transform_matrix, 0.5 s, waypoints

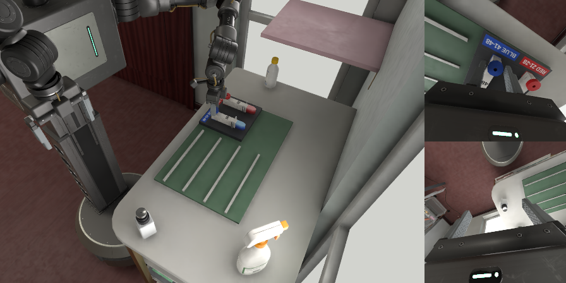R 340 -160 405, 0 0 -100, 0 100 0, 110. L 365 391 79, 1 0 -100, -41 91 0, 40. Base. Camera 908 -328 952, -39 51 -77, 78 63 2
right matrix: -1.000 0.000 0.000 0.340 0.000 1.000 0.000 -0.160 0.000 0.000 -1.000 0.405; gripper: 0.110
left matrix: -0.910 -0.414 0.005 0.365 -0.414 0.910 0.004 0.391 -0.006 0.001 -1.000 0.079; gripper: 0.040
base: 0.000 0.000 0.000

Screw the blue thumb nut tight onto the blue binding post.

right matrix: -1.000 0.000 -0.001 0.340 0.000 1.000 0.000 -0.160 0.001 0.000 -1.000 0.404
left matrix: -0.925 -0.380 0.005 0.365 -0.380 0.925 0.004 0.392 -0.006 0.001 -1.000 0.078; gripper: 0.000
